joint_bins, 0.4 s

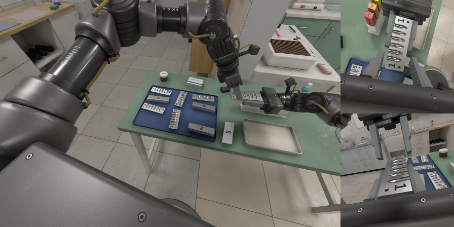R joints 74 28 -85 54 -34 76 -136, 615 -101 162, -26 97 0, 97 26 0, 40. L joints 105 9 -101 82 -49 15 -84, 605 -62 197, 14 -53 -84, -96 -26 0, 52. Torso joints 675. Camera 121 29 565, 58 24 -78, 38 -93 0

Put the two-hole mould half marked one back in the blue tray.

128 128 128 128 128 128 128 0 124 128 126 129 131 124 127 120 128
